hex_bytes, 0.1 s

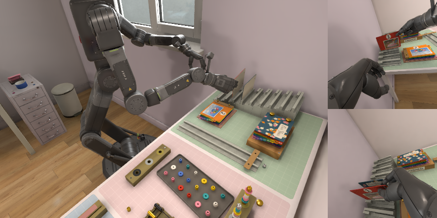R 322 483 831, 65 43 63, 67 7 -74, 0, tips 15 41 124, 17 53 125, 6 44 64, -10 42 56, -22 41 51. L 170 528 1062, 5 93 -37, -94 18 30, 31, tips 15 -24 124, 21 -70 125, 4 -69 125, -12 -70 122, -28 -72 109. Base. Camera 644, -4 60 80, 100 7 0

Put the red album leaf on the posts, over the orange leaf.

78A8186F3800800800FFF800800800800800800800800800800800800800800800800800800800800800AD5800800800800800800800800800800800800800800800800800800
